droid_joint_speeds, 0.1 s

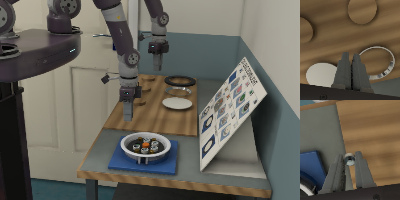R joints -45 47 37 74 1 21 34, 349 106 57, 0 1 -100, -17 98 1, 21. L joints 46 39 28 84 1 29 -66, 353 493 140, 0 -1 -100, 33 95 -1, 7. Torso joints 809. Base. Camera 718 -951 553, -25 90 -36, 96 28 4

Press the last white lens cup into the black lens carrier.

[0.55, -0.20, 0.07, 0.20, -0.09, -0.09, 0.13, 0.83, 0.01, 0.01, 0.00, -0.01, 0.00, 0.00, -0.01, 0.91, 0.000, 0.000, 0.000, 0.00]
